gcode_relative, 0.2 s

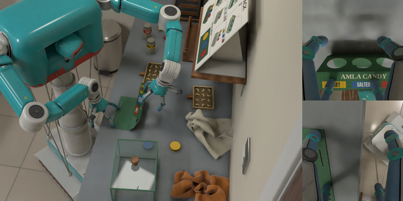R 333 10 -3, 20 16 -97, -97 14 -18, 126, tips 0 -73 123, 72 0 123, 0 72 123, -73 0 123. L 465 185 104, -28 -21 -94, 95 -17 -24, 105, tips 0 59 123, 60 0 123, 0 -59 123, -60 0 123. Base. Camera 1282 -581 1419, -47 44 -76, 68 73 0

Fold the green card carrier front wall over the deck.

T1 G91 G1 X0.0 Y0.0 Z0.0 A0.0 B0.0 C0.0 S116.8
T2 G91 G1 X-0.9 Y-1.5 Z0.6 A0.0 B0.0 C0.0 S105.5
